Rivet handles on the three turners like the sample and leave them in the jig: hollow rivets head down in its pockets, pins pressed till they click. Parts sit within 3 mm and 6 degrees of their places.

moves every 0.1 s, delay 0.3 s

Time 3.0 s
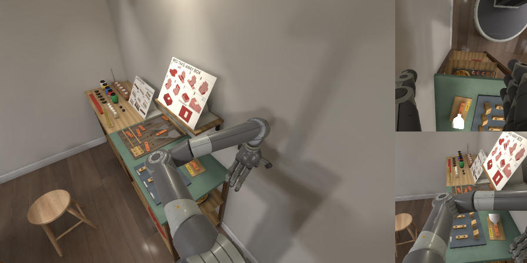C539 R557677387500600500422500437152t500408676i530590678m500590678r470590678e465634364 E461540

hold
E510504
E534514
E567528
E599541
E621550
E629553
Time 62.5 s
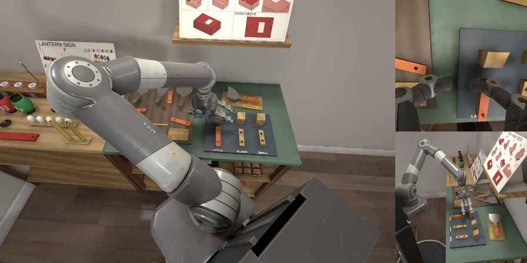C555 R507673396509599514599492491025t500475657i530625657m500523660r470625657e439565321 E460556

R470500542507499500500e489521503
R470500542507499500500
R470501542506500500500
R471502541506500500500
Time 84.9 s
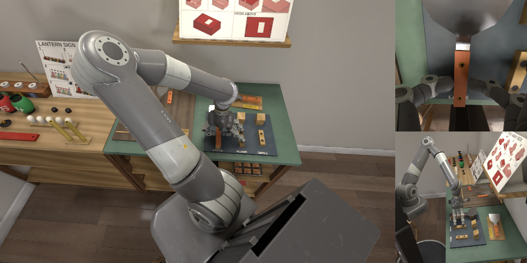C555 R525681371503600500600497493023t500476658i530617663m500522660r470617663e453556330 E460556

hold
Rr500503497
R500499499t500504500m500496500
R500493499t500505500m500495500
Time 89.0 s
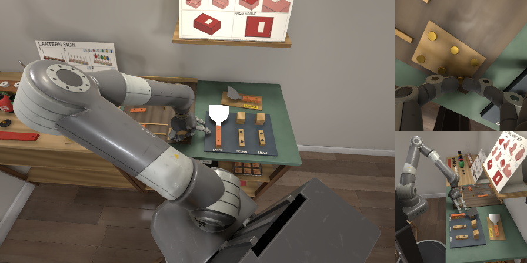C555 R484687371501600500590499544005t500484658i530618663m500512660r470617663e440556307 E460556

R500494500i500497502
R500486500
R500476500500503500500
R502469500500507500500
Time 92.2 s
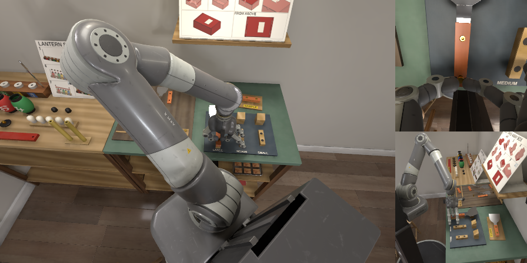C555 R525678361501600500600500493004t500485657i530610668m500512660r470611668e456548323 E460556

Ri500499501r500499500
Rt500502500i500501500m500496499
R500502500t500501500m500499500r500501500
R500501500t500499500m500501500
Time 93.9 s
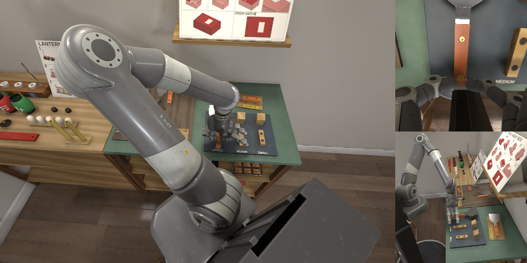C555 R525677361504600500600496492010t500482658i530620661m500515660r470624657e454549321 E460556

Rt500504500m500495500
Rt500504500
R500505500t500501499m500498499r500499501
R500510499t500502499i500502498m500496498r500495504
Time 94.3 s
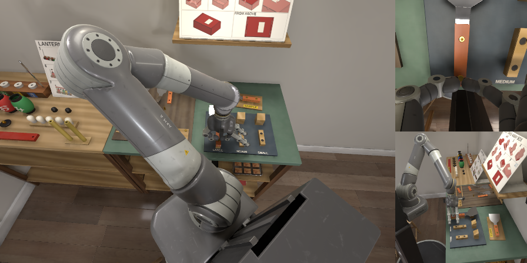C555 R525677361504600500600496492000t500487658i530619662m500509660r470625657e454549321 E460556

R500511500i500501500r500493506
R500512500t500504499i500499500m500492497r500493506
R500511500499500500500t500506498i500497502m500489495r500492506
Rt500506498i500492506m500488495r500492506
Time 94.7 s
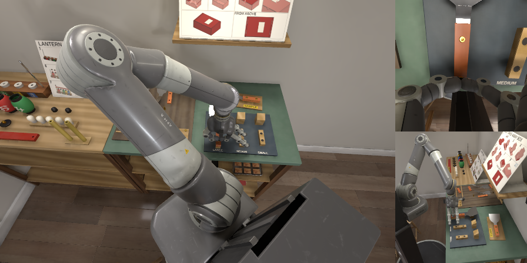C555 R525679361504600500600496492000t500489657i530618663m500508659r470622659e454550323 E460556

Ri500492506r500492506
Ri500492505r500492505
Ri500492505r500492505
Ri500492505r500494504
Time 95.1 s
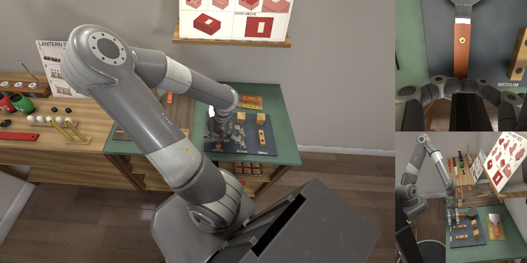C555 R525680362504600500600496492000t500490655i530614666m500507658r470613666e454551324 E460556

R500506499i500493504m500489496r500495503
R500501499t500502500i500501499m500494498r500502499
R500496499t500496502i500514491m500503501r500512492
R500490499t500492502i500520486m500509502r500518487
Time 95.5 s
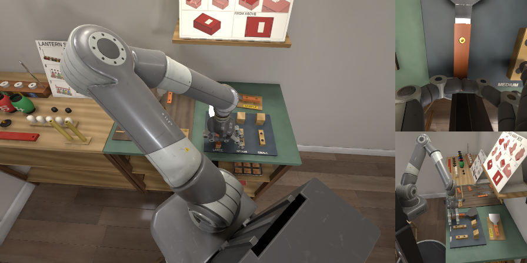C555 R525680362504600500600496492000t500490655i530603673m500507658r470604672e454551324 E460556

R499484500500501500500t500492501m500509501r500516488
R491485504500505500500i500510491r500511491
R481490509500509501500i500506495
R469495515500511501500
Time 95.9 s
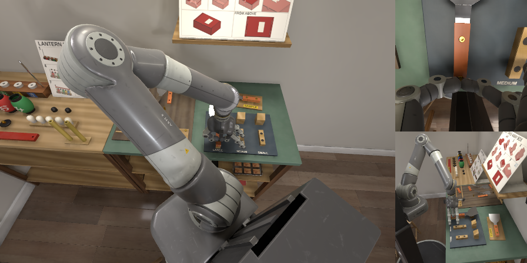C555 R525677361504600500600496492004t500485657i530617663m500512660r470617664e454549320 E460556

R460498521500512501500
R455500522500513500500
R453501522500514501500
R453501522500514502500e475525488
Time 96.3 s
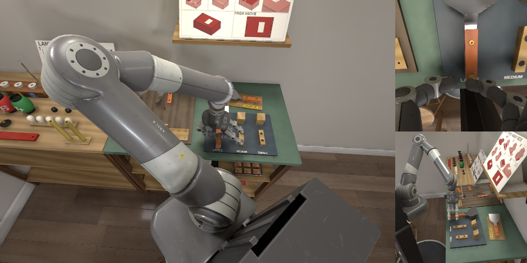C555 R514673366503600500598497478013t500481657i530625656m500517660r470624658e444555314 E460556

R456502522501513501500e479524490
R464510518501513501500e483523496
R475517512501513502500e487523502
R488518507501509502500
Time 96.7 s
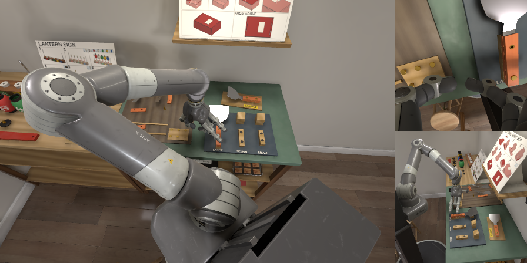C555 R494673376502600499591497458013t500481657i530625657m500517660r470624658e432566308 E460556

R497514502500504501500
R501507500
hold
hold
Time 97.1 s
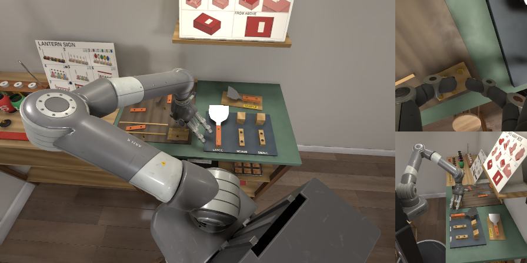C555 R485680381501600499583499444013t500481657i530625657m500517660r470624658e428574309 E460556

R501500499
R501502500
R500507500
R500512500
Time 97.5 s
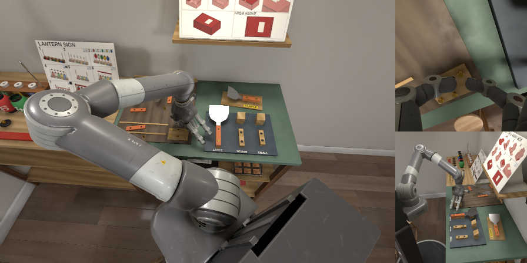C555 R485681381501600499583499444013t500481657i530625657m500517660r470624658e428574310 E460556

R500514500
R500512499
R500506500501500500500
hold
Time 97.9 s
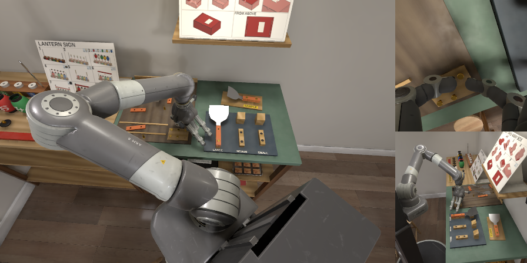C555 R485685381501600499583499444013t500481657i530625657m500517660r470624658e428577311 E460556

R500500500
Rt500505500m500496500
Rt500506500m500495500
hold
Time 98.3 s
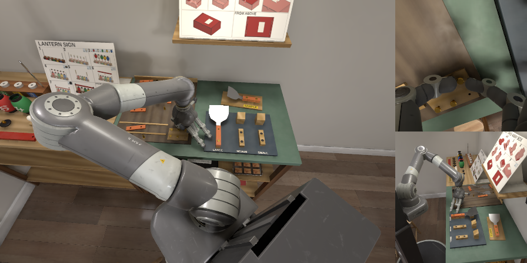C555 R485687381501600500583499444013t500481657i530625657m500517660r470624658e427577311 E460556

Rt500504500m500495500
Rt500499500i500499501m500498499
Rt500500499i500496503m500497498r500497503
Ri500494505m500498498r500495504
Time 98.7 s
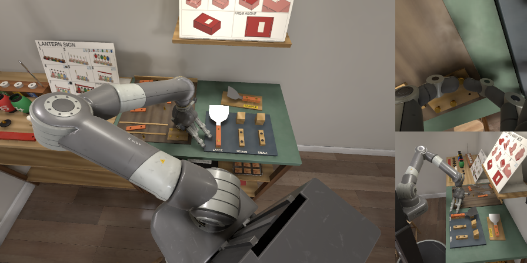C555 R485687381501600500583499444005t500485658i530625657m500513660r470624658e427577311 E460556

Rt500502499i500494505m500497499r500494505
Ri500492506r500496504
Rr500495504
hold
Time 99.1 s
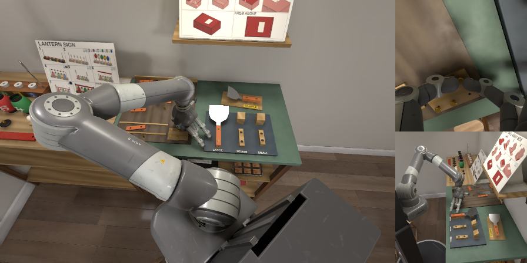C555 R485687381501600500583499444005t500484657i530620660m500512660r470620661e427577311 E460556

R500499500i500496503r500499501
R500493500
R500485500
R500474500500497500500
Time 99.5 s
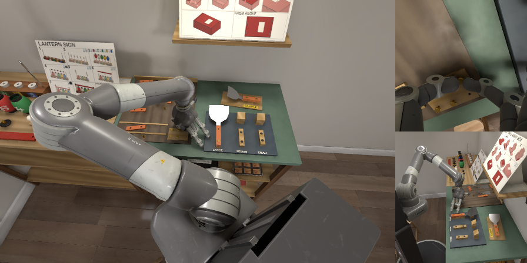C555 R485687381501600500583499444005t500485658i530613666m500512660r470613667e427577311 E460556

R500464500500495500500
R501455500500493500500
R503451500500492500500
R510452500499491500500
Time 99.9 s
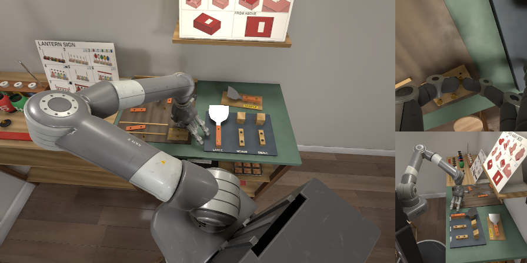C555 R485678381501600500584499446005t500485658i530611668m500512660r470616664e430570307 E460556

R520456499499490500500e521471495
R534467499499490500500e524473504
R545480498499491500500
R551491497500491500500
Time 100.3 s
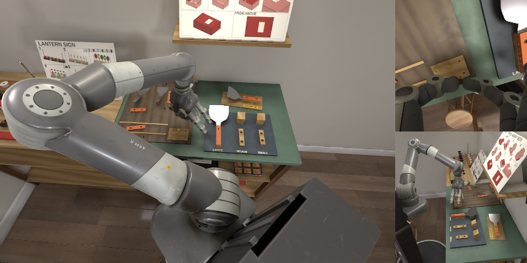C555 R488657381501600500590499457005t500485658i530611668m500512660r470616664e438556301 E460556

R552499497500492500500
R550508497500492500500
R546517498500491499500
R533531498500490499500
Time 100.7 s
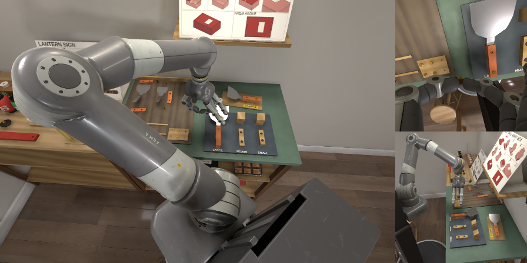C555 R508650379500600500596500471005t500485658i530611668m500512660r470616664e451546308 E460556

R518542499500490499500
R507544500501492499500
R502539500501494499500
R500528499
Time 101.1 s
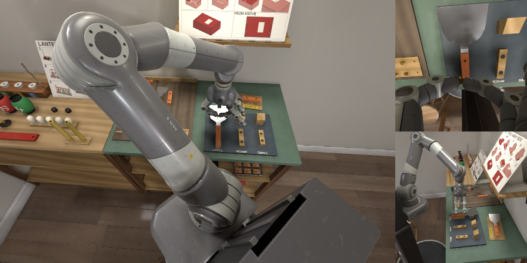C555 R525660378500600500599500485005t500485658i530611668m500512660r470616664e462544322 E460556

R499517499
R499508499
R499502500500500500500
hold
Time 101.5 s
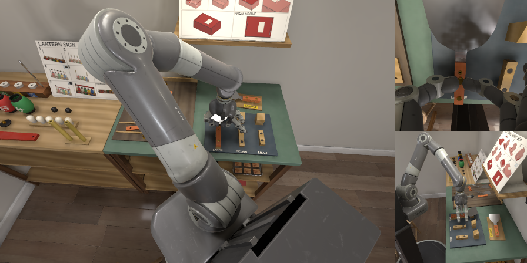C555 R526675378500600500600500492005t500485658i530611668m500512660r470616664e463548329 E460556

R500500500
hold
hold
R500501501
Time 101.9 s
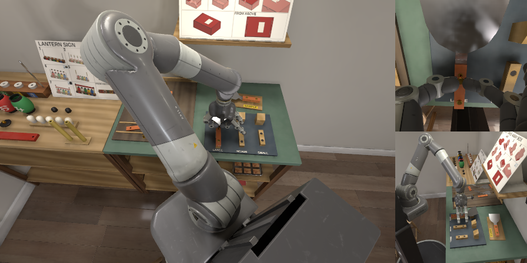C555 R526676378500600500600500492005t500485658i530611668m500512660r470616664e463548330 E460556

R500503501
R501503500
R501503500
R500503500
R500503500
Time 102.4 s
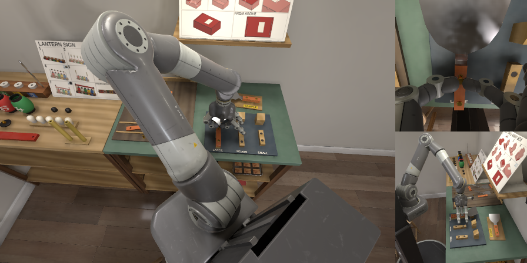C555 R526677378500600500600500492005t500485658i530611668m500512660r470616664e463548330 E460556

hold
hold
hold
R500503500t500503499m500495498
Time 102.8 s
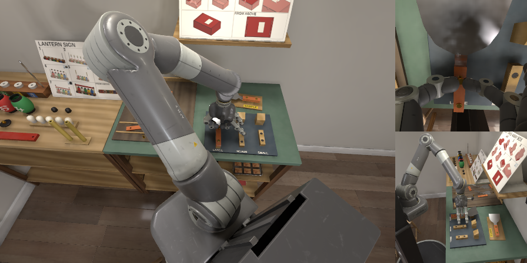C555 R526678378501600500600500492004t500485658i530611668m500512660r470616664e463549331 E460556

R500505500
R500506500r500501499
R500507500i500501499
hold
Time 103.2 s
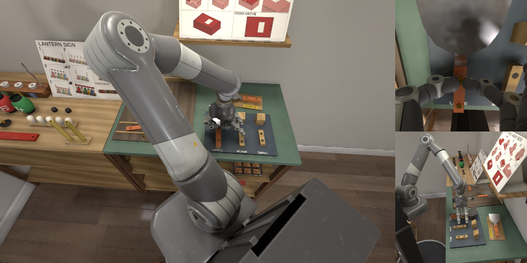C555 R526678379500600500600500492004t500485657i530611668m500512660r470616664e463549332 E460556

Rt500502500m500496499
Rt500501500i500500501m500499500r500502499
R500502500t500499500m500501500
R500501500t500497500m500502500
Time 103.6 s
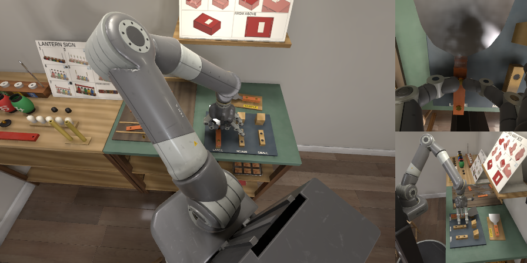C555 R526679379500600500600500492004t500485657i530612667m500512660r470614666e463550332 E460556

R500500499t500496500i500498501m500504500
R499496499500500498500
R499492500500500497500i500501499r500502498
R499493500t500499501i500506496r500505496
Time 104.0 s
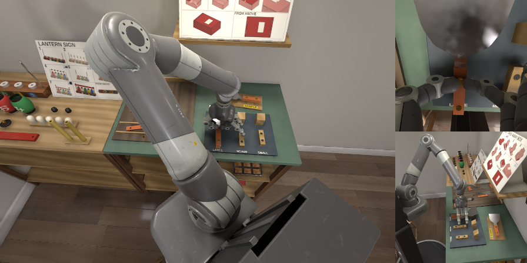C555 R526679378500600500600500492008t500483657i530610669m500514660r470616664e463549332 E460556

Ri500517487r500507494
Ri500515488r500506495
Ri500509493
Ri500505496r500502498
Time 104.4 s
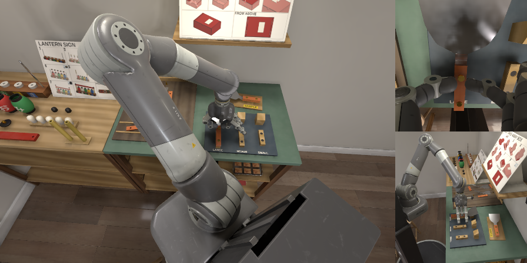C555 R526677378503600500600497492012t500481657i530613667m500516660r470620661e461549329 E460556

Ri500505496
R501500499t500504500i500505496m500496500r500501499
Rt500505500
Rt500505500m500496500
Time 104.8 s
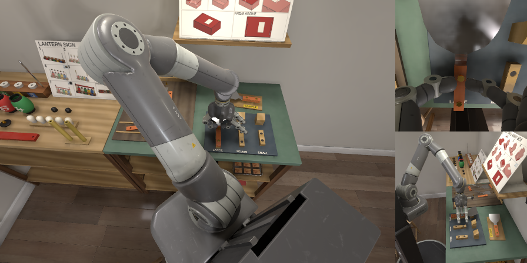C555 R526677378503600500600497492012t500481658i530623659m500516660r470624658e461549330 E460556

Rt500504500m500496500
Rt500504500m500496500
Rt500504500m500496500
R500501500t500504500m500496500
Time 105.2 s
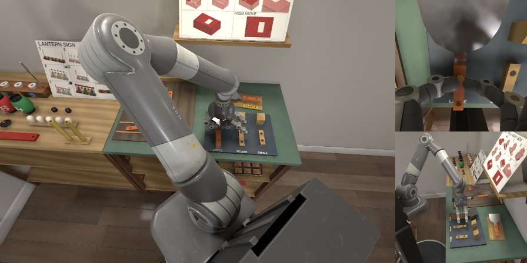C555 R526677378503600500600497492003t500486658i530624657m500512660r470624657e461549329 E460556

R500505500t500500499m500499499
R500509500t500501499i500496503m500497499r500496503
R500511500i500494505r500493506
R500513500t500504499i500493506m500493497r500493506
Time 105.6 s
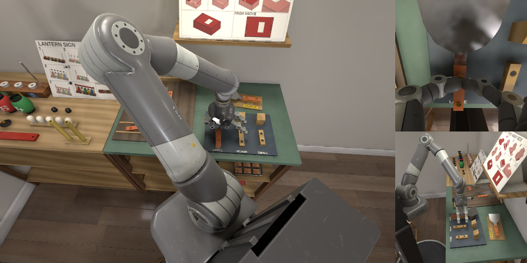C555 R526678378503600500600497492000t500489658i530625657m500509660r470624657e461549330 E460556

Rt500506498i500492506m500490495r500492506
Ri500492506m500490496r500492506
Ri500492506r500492506
Ri500492505r500492505
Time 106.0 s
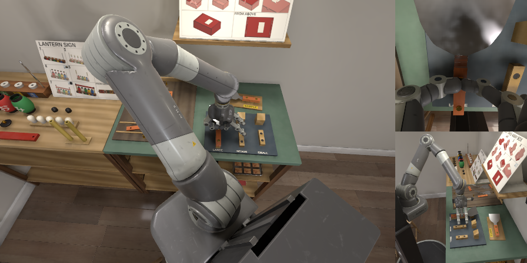C555 R526680378503600500600497492000t500489655i530616664m500508657r470615664e462551332 E460556

Ri500492505r500492505
Ri500492505r500492505
Ri500493504r500493504
R500501500t500502500i500501499m500494498r500501499
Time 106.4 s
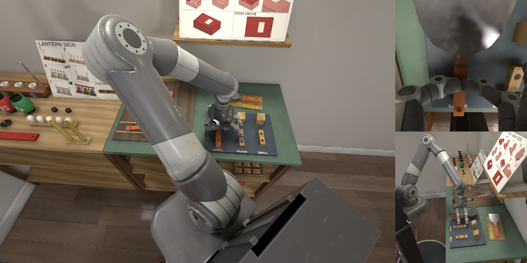C555 R526680379503600500600497492000t500489655i530607670m500508657r470607670e462551332 E460556

R500496499t500496502i500514491m500503501r500514491
R500490498t500492502i500518488m500509502r500520486e496497493
R499484495500499500500t500492502i500516489
R494482487500498500500t500494501i500511491r500511491
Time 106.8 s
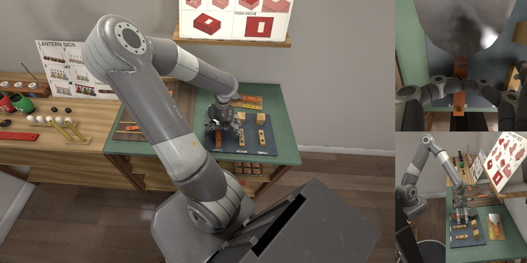C555 R526680378503600500600497492000t500488656i530607670m500508658r470606671e461550331 E460556

R487482482500498500500
R473487495500497500500m500501500
R461493515499497500500
R457498527499498500500
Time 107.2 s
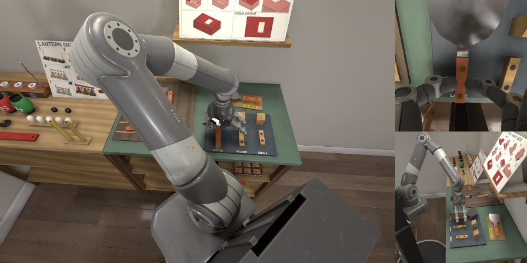C555 R523672373503600501600497494012t500481658i530623658m500516660r470624658e459545321 E460556

R458500530499498501500
R459500530500497501500
R459500530500497501500
R458500530500498501500
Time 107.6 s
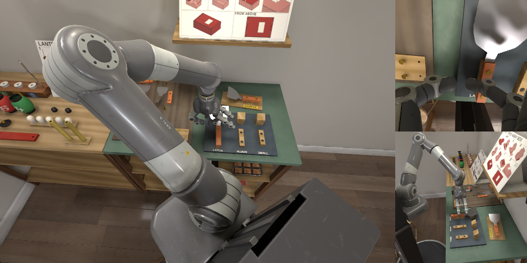C555 R506670383503600500600497498013t500481658i530624657m500517660r470625657e451549317 E460556

R459500530501498501500
R459500530501497501500e487517506
R459500529
R459501529500498501500
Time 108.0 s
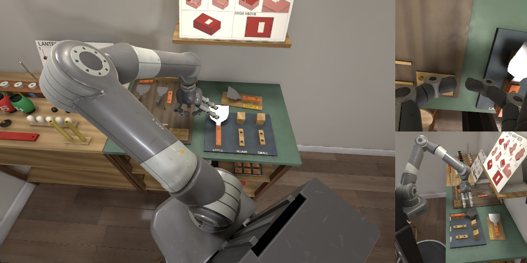C555 R487670396503600500600497502013t500481658i530624657m500517660r470625657e445556318 E460556

R459501530500497501500
R459501530
R461504528501498501500
R469514522501497502500
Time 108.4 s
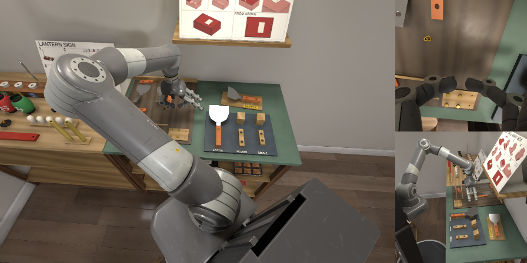C555 R469671409502600499600498506013t500481658i530624657m500517660r470625657e440564322 E460556

R480522516501497502500
R491521508
R497515502e496510503
R501507500e497505500
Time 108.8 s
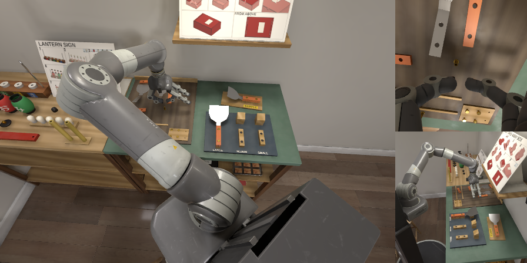C555 R455678419501600499599499510013t500481658i530624657m500517660r470625657e438572328 E460556

Re499501499
hold
hold
R500506500
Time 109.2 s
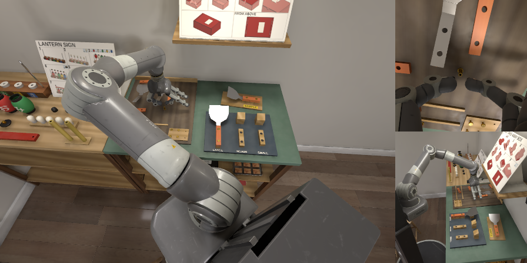C555 R454680420501600500600499510013t500481658i530624657m500517660r470625657e437575329 E460556

R500513500
R500515500
R500512499
R500506499
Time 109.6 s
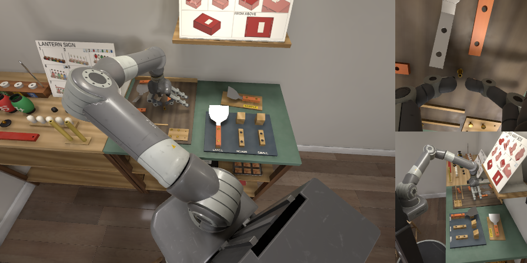C555 R454683420501600500600499510013t500481658i530624657m500517660r470625657e437576330 E460556

hold
hold
R500500500t500505500m500495500
hold
